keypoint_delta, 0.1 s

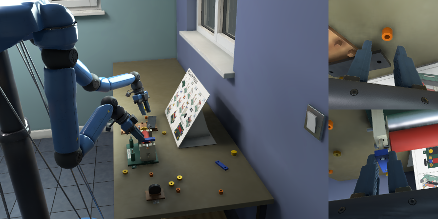R -133 729 1280, 57 82 9, -16 0 99, 18. L -140 820 1755, 28 94 -20, 60 -1 80, 36. Base. Camera 868, -1 42 91, 100 3 0

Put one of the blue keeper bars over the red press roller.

R499502502500501508502501493 L501500500500501500500501500 B500500500
